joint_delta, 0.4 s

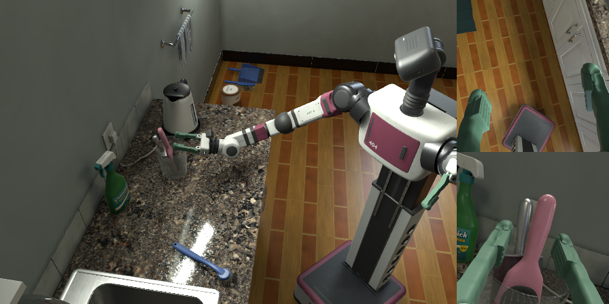R joints 18 42 46 -114 -30 -24, 570 -582 179, 80 -57 20, -59 -81 3, 45. L joints 40 135 124 -60 80 83, 296 295 450, 53 20 -83, 67 -70 26, 100. Torso joints 866. Camera 1074 492 1243, -41 -59 -69, -82 58 -1

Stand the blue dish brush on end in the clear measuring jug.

R455421705795484176511 L498499499498499500500
